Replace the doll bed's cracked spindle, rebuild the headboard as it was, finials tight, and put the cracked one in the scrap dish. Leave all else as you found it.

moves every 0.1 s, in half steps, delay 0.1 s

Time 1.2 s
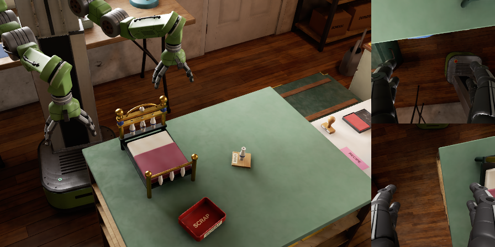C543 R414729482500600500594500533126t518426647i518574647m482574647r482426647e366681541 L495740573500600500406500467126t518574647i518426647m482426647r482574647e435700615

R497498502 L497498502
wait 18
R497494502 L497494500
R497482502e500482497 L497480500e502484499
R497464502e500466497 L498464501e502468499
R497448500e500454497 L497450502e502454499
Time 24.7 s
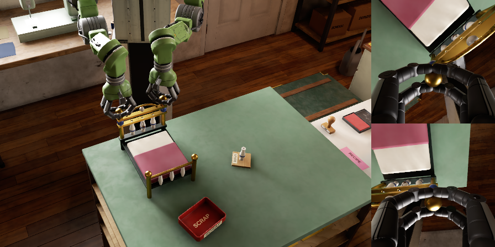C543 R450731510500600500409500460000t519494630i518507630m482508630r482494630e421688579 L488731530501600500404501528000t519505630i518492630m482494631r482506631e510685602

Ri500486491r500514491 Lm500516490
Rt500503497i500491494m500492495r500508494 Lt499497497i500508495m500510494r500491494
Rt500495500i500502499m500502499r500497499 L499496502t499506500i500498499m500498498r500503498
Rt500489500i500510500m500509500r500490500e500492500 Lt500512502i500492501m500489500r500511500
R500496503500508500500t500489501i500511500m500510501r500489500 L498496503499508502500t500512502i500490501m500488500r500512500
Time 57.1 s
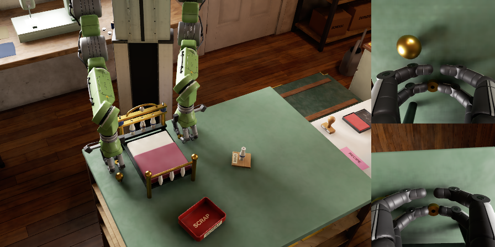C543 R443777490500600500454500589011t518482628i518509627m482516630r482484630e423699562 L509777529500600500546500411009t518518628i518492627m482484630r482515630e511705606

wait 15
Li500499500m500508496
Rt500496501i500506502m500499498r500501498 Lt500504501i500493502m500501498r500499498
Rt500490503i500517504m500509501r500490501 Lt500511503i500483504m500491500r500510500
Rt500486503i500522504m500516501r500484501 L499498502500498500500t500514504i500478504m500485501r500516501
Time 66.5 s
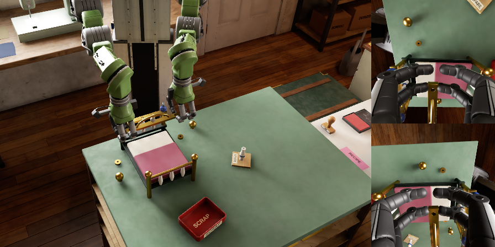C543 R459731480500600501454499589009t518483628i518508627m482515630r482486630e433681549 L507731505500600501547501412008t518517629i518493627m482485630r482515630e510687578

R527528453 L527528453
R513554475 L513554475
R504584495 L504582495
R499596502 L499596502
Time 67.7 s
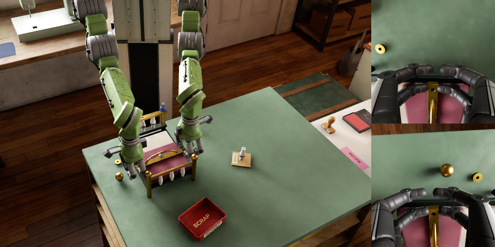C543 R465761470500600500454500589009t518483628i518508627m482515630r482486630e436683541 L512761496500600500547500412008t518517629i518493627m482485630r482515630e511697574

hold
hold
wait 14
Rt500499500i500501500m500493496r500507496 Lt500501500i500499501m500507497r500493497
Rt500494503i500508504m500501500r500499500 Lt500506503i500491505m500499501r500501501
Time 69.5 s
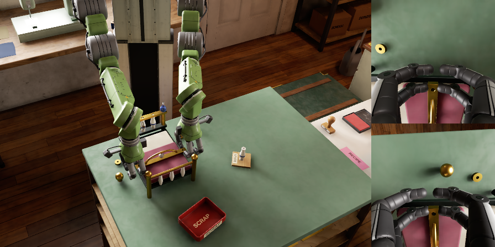C543 R464761471500600500454500589009t518483628i518508627m482515630r482486630e436684541 L512761496500600500547500412008t518517629i518493627m482485630r482515630e511697574

Rt500486506i500521507m500513504r500486504 Lt500514506i500479508m500486505r500514505
Rt500483506i500526508m500520506r500479506 Lt500517506i500474507m500479505r500520505
R498498503t500487504i500520505m500518505r500481505 Li500480504m500479504r500519504
R498496503m500515503r500485502 L498498503t500506502m500483503r500515503
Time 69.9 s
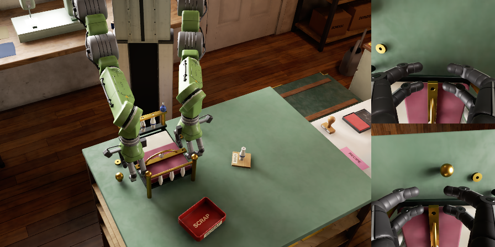C543 R464760470500600500454500589050t518466635i518532635m482531635r482469636e436683541 L512760496500600500547500412049t518534635i518468635m482469635r482531635e511697574

R499478504m500511502r500490501 L499478502m500487502r500510501
R499452504 L499454502r500507500
R499422502t500501500m500502500r500498500 L498424503m500499500r500501499e500488493
R496402505m500497499r500502499e500482497 L495404506m500505500r500497500e500482490
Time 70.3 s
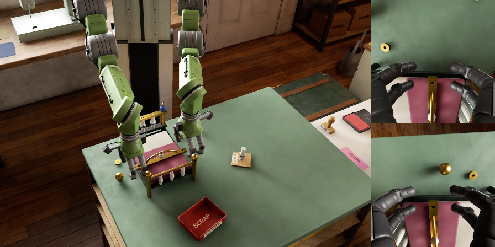C543 R464752471500600500454500589056t518464636i518535636m482541637r482460637e435683543 L512752496500600500547500412055t518536636i518464635m482458637r482541636e511696574

R492396514m500496499r500504499e496480509 L492396514r500496500e500488490
R485404531t500499500 L484402528m500504499r500496500
R472428556m500498500 L471428553r500498500
R461452578 L457454575
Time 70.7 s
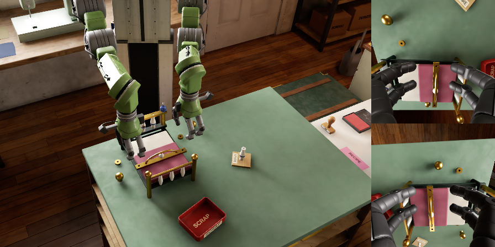C543 R462733476501600499454501589056t518464636i518536636m482537636r482463636e433682548 L509733501500600499547499412055t518536636i518464635m482463636r482537636e510692576

R452476596 L447478593m500501500
R449490601 L444490600
R447500603 L444500600
R452502593 L448502591
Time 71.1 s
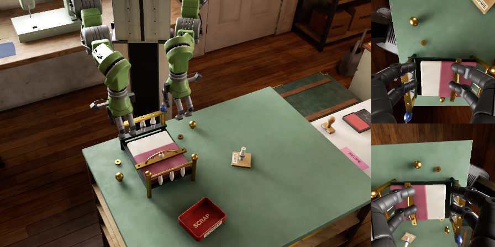C543 R452730496501600499454501589056t518464636i518536636m482536636r482463636e425689566 L498730520501600499547498412055t518536636i518464635m482464636r482536636e509691593

R462502576 L459502574
R472502556 L470502555
R483502530 L485502531
R493502512
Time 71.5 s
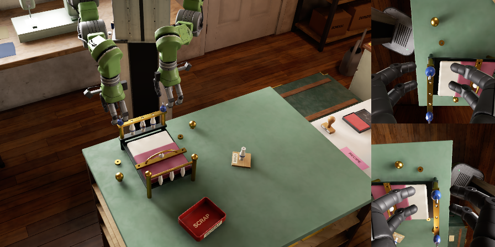C543 R446730508501600499454501589056t518464636i518536636m482536636r482463636e421691577 L492730532501600499547499412055t518536636i518464635m482464636r482536636e510691603

L499500502
L499500502
hold
hold
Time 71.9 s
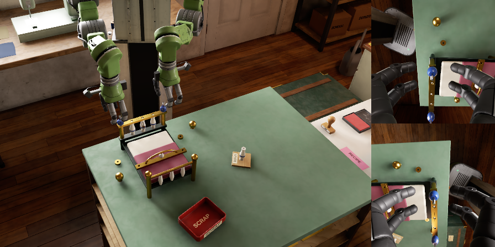C543 R446730508500600500454500589056t518464636i518536636m482536636r482463636e421691577 L492730532500600500547500412055t518536636i518464635m482464636r482536636e510691603

L498500506
hold
R499500502
hold
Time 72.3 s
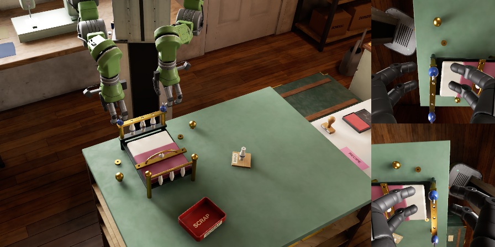C543 R446730508500600500454500589056t518464636i518536636m482536636r482463636e421691577 L492731532500600500547500412055t518536636i518464635m482464636r482536636e510691603

hold
hold
R500516503t500506495i500495495m500494495r500507495 L500516503t500494494i500506495m500506495r500494495e501498506
R500536503t500511495i500489495m500489495r500512495 L500536503t500489494i500511495m500511495r500488495
R500552503500498500500t500511496i500489496m500489496r500512496 L500552503t500490496i500511496m500511496r500488496
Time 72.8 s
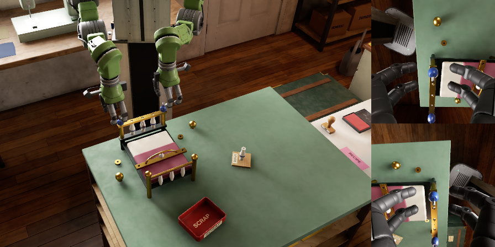C543 R446734508500600500454500589045t518470632i518530632m482531632r482470632e421693577 L492734532500600500547500412044t518530632i518470632m482470632r482531632e510691604

R500554503i500491498m500491498r500509498 L500552500t500494499i500509499m500509499r500491499
R500542503i500489499m500490499r500511499 L500542500t500497500i500511500m500511500r500490500
R499526502t500502500i500489500m500488500r500511500 L500526500t500497500i500511500m500511500r500489500
R499510502t500506500i500495500m500495500r500505500 L500512503t500494500i500505500m500506500r500494500
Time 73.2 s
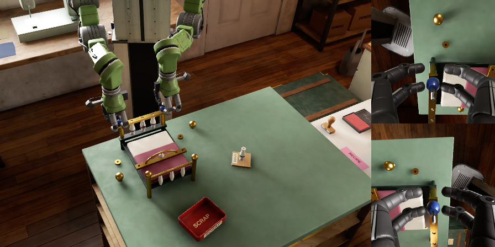C543 R446743508500600500453500588026t518476631i518518631m482519631r482482630e420697578 L492743532500600500547500412025t518523631i518483631m482482631r482518631e511695605

Rt500511500i500495500m500499500r500499500 Lt500490500i500504499m500501499r500499499
Rt500500499i500499498m500497497r500503498 Lt500501499i500502498m500504497r500496497
Rt500498498i500496497m500493496r500507497 Lt500502498i500505497m500507496r500493496
Rt500498498i500494496m500491496r500509496 Lt500501498i500506497m500509496r500490496
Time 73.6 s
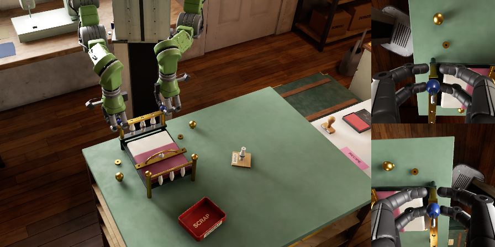C543 R446743508500600500453500588017t518480630i518513629m482517630r482483630e420697578 L492743532500600500547500412017t518520630i518487629m482483630r482517630e511696605

Ri500495498 L499498502r500491496
hold
Ri500499500
hold
hold
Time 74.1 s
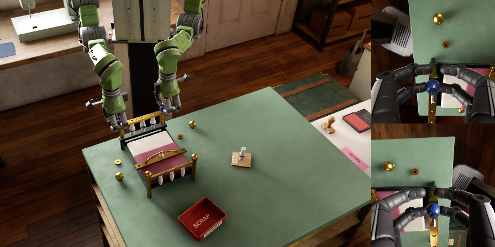C543 R446743508500600500453500588012t518481628i518509627m482517630r482483630e420697578 L492743532500600500547500412011t518518629i518491627m482483630r482517630e511695605

L500500500
R500500500
L500498500
hold
hold
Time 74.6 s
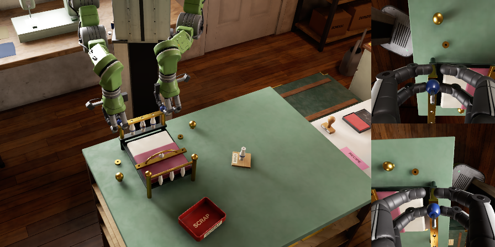C543 R446743508500600500453500588012t518482628i518509627m482517630r482483630e420697578 L492743532500600500547500412010t518518629i518491627m482483630r482517630e511695605

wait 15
R499482502 L500480503
R499464502 L500462503
R500454503 L499450502
R500454503m500492496 L499450502
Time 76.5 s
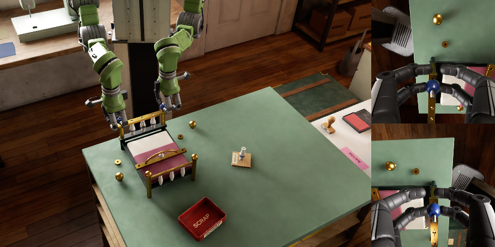C543 R446739508500600500453500588012t518482628i518509627m482517630r482483630e420695578 L492739532500600500547500412010t518518629i518491627m482483630r482517630e511693605

R500454503 L500452500
R497456500 L504462498
R486472499 L519476484
R474486496 L537490470
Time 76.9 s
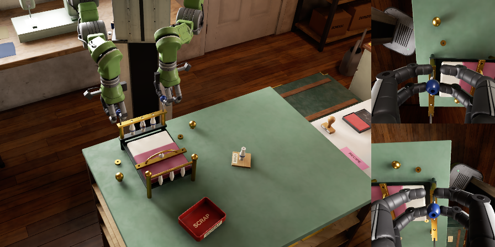C543 R446730508500600500453500588012t518482628i518509627m482517630r482483630e420691577 L492730531500600500547500412010t518518629i518491627m482483630r482517630e510689603

R450496491 L557498450e497494460
R433500486 L569500439
R429504485 L576498434
R437514488 L574500435
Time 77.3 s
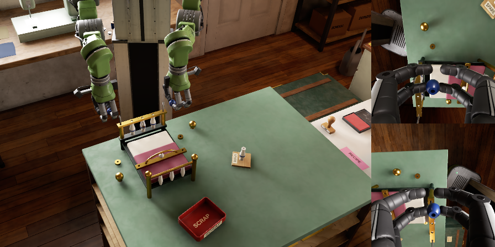C543 R435729505501600500453500588012t518482628i518509627m482517630r482483630e417690577 L504729520500600500547501412010t518518629i518491627m482483630r482517630e510688593

R458532494e488506506 L559512449
R477554498e493514510 L542532466
R493576502 L521560485
R499588502 L508582496
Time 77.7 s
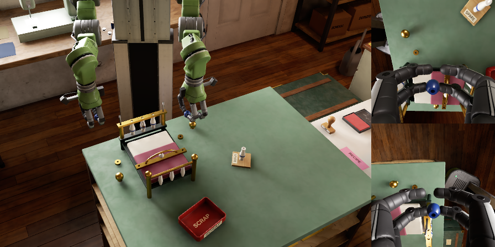C543 R428736503501600501453500588012t518482628i518509627m482517630r482483630e416691578 L515733511500600501547501412010t518518629i518491627m482483630r482517630e512690586

R502596501 L502598501
R499600502 L499608502
R499598502 L499610502
R499592502 L499606502
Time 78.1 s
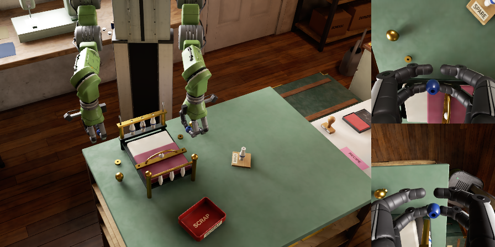C543 R427758503500600501453499588012t518481628i518509627m482517630r482483630e415700579 L516755510500600501547501412010t518518629i518492627m482483630r482517630e512700587

R500576503 L499592502
R500560503 L498574503
R500542503 L498552503
R500530503 L499536504
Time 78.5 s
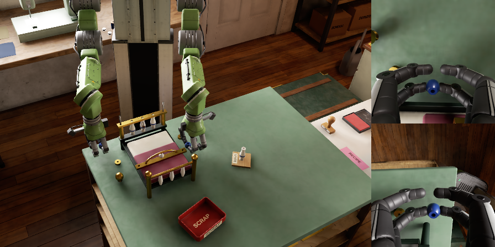C543 R427773503500600501453499588012t518481628i518509627m482517630r482483630e415704579 L516772510500600501547500412010t518518629i518492627m482483630r482517630e512704587

R500516503 L500518503
hold
hold
hold
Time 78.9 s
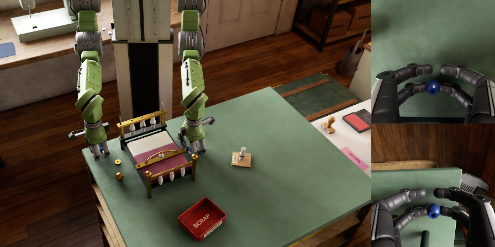C543 R428776503500600500453500588012t518481628i518509627m482517630r482483630e415704579 L516776510500600500547500412010t518518629i518492627m482483630r482517630e512705587

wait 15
Rt500499501i500502501m500495498r500506498 Lt500502501i500498501m500506498r500494498
Rt500493504i500512505m500504502r500496502 Lt500508504i500488505m500497502r500503502
Rt500486506i500523508m500515505r500485505 Lt500515506i500477508m500485505r500515505
R499500502t500485505i500524507m500518505r500481506 Lt500515506i500476507m500481505r500519505
Rt500490504m500515504
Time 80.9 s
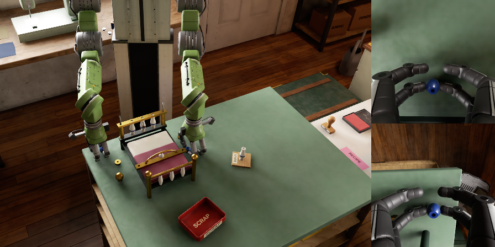C543 R428776503500600500453500588029t518474632i518519632m482521632r482479632e415704579 L516776510500600500547500412029t518526633i518481632m482479633r482521633e512705587

R499498502t500494502i500510502m500509502r500491502 L499496502t500504501i500491501r500509501
R499484502i500506501m500506501r500494501 L499478502t500502500i500494501m500495501r500505501
R499464502i500504501m500505501r500495501 L500452500i500497501m500496501
R500436500i500501500m500501500r500499500 L500420500i500499500m500499500r500501500
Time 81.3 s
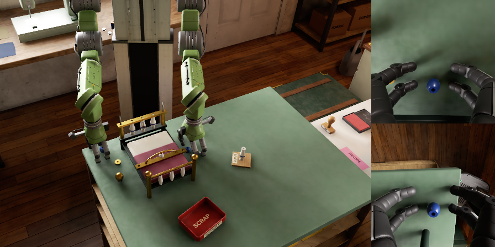C543 R427774503500600500453500588057t518464636i518537636m482537636r482463636e415703579 L516773510500600500547500412056t518536636i518463636m482464636r482537636e512704587

R499418504i500499500m500499500r500501500 L499400504i500501500m500501500r500499500
R500406503t500501500 L499388504
R500404503500500500500 L495384506
R503402502 L485388514
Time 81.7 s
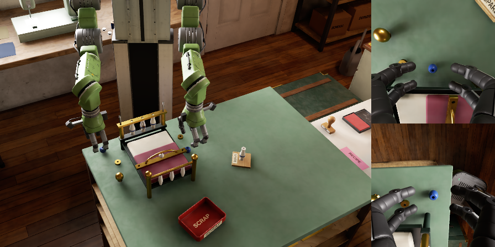C543 R427757503500600500453501588057t518464636i518537636m482537636r482463636e415699580 L516753511500600499547499412056t518536636i518464636m482464636r482536636e511698588

R508402503 L472394524
R522408507 L454416546
R540420509 L436440564
R558438515 L425468576
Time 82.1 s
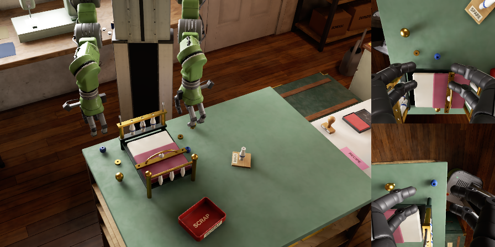C543 R431738504500600499453501588057t518464636i518537636m482537636r482463636e417692578 L509733517501600499547499412056t518536636i518464636m482464636r482536636e510691594

R567460517 L423486575
R563480516 L437498563
R547490510 L454500546
R525498506 L474500526
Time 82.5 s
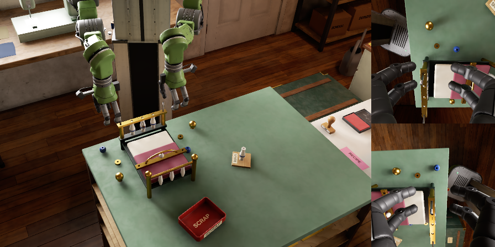C543 R443730507500600500453500588057t518464636i518537636m482537636r482463636e420690577 L495730530501600499547499412056t518536636i518464636m482464636r482536636e510688604

hold
R500500503
hold
hold
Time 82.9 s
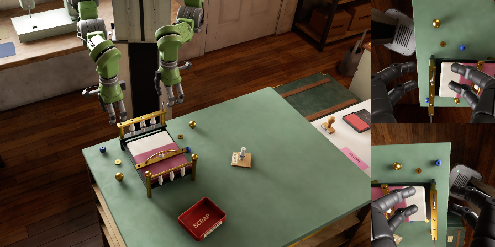C543 R445731507500600500453500588057t518464636i518537636m482537636r482463636e420690577 L493730532500600500547500412056t518536636i518464636m482464636r482536636e511688605

hold
R499522502t500504495i500494494m500494494r500506494 L500524503t500494495i500506494m500506494r500494494
R499546502t500510494i500488494m500488494r500512494 L499548502t500489495i500511494m500511494r500489494
R499566502t500510496i500488496m500488496r500512496 L499566502t500489496i500511496m500511496r500489496
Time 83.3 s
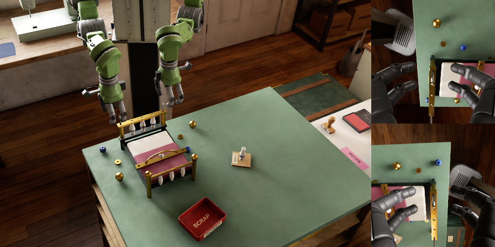C543 R445733507500600500453500588050t518467633i518533633m482533633r482467633e420692578 L493734533500600500547500412049t518532633i518468633m482468633r482532633e511691605

R500568500i500490499m500490499r500510499 L499568502i500509499m500509499r500491499
R499554502t500503500i500489500m500489500r500511500 L500554503i500512500m500512500r500488500
R500532503t500502500i500488500m500488500r500512500 L499534504t500498500i500512500m500512500r500488500
R500512503t500507500i500495500m500495500r500505500 L499514504t500493500i500505500m500505500r500495500
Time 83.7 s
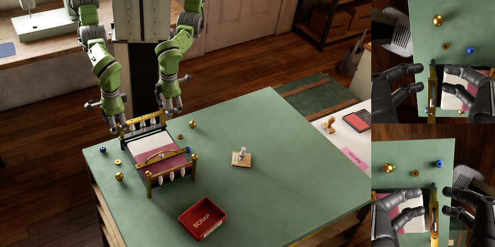C543 R445746507500600500453500588028t518476631i518519631m482519631r482481631e420697579 L493746532500600500547500412027t518524630i518481631m482481631r482519631e511695606

Rt500512500i500495500m500495500r500505500 Lt500489500i500505499m500505499r500495499
Rt500505499i500499499m500498499r500502499 Lt500493500i500501499m500501499r500499499
R499500502t500497499i500496498m500495498r500505498 L500500500t500504499i500504498m500504498r500495498
Rt500496498i500494497m500492496r500508496 Lt500504498i500506497m500507496r500492496
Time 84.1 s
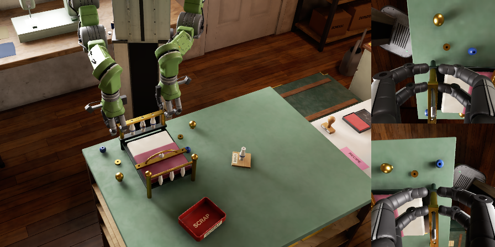C543 R445746507500600500453500588013t518484630i518513630m482515631r482485631e420698579 L493747533500600500547500412012t518515631i518486630m482484631r482516631e511696607

Rt500500498i500493496m500491495r500510495 Lt500502498i500507496m500509495r500491495
Rm500491495r500509495 Lm500509496
Rt500501499 Li500503499
Ri500499500 Li500501500r500492496
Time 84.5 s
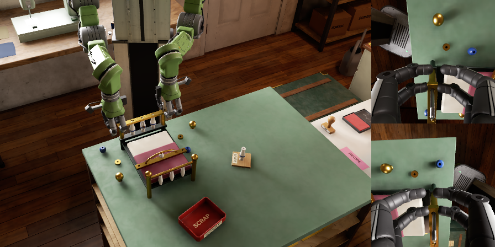C543 R445747507500600500453500588009t518482628i518507627m482515630r482486631e420698579 L493747532500600500547500412009t518518629i518493627m482485630r482514630e511696606

hold
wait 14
R499480502 L499480502
R499462502 L499460502
R500450503 L500448503500502500500
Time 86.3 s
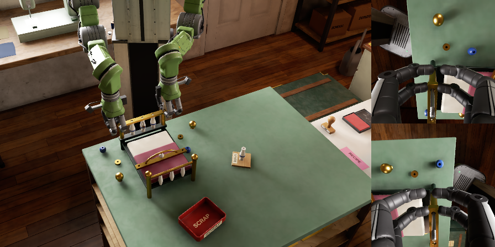C543 R445744507500600500453500588008t518482628i518506627m482515630r482486630e420696579 L493745532500600500547500412008t518518628i518494626m482485630r482514630e511694606

R500448503 L499448504
R500448503 L500448503
R500450500 L500452500
R505464489 L505466489
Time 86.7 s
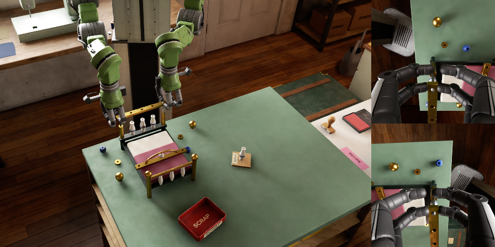C543 R445734507500600500453501588008t518482628i518506627m482515630r482486630e420692577 L493734532500600500546500411008t518518628i518494626m482485630r482514630e511689605

R513482475 L513482475
R525494452 L527494450
R537498433 L536500430
R539502427 L539504427
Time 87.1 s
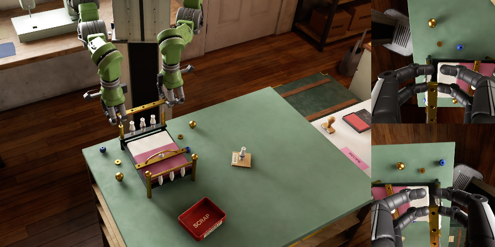C543 R449731500500600500453500588008t518482628i518506627m482515630r482486630e424688568 L496731525500600500546500411008t518518628i518494626m482485630r482514630e509688596

R534512436 L534512436
R524536460 L523536462
R511560485 L511562485
R502584501 L502586501
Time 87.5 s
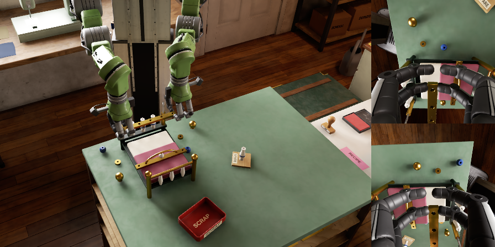C543 R455734489500600501453499588008t518482628i518506627m482515630r482486630e428688559 L502735514500600501546501411008t518518628i518494626m482485630r482514630e509690589

R498596503 L498596503
R498592503 L498590503
R499576502 L499576502
R499554502 L499554502
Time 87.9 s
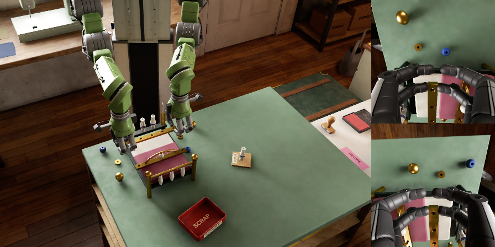C543 R455754488500600500453500588008t518482628i518506627m482515630r482486630e427695560 L503755513500600501546500411008t518518628i518494626m482485630r482514630e509699590

R500538503 L500538503
R500518503 L498518503
hold
hold
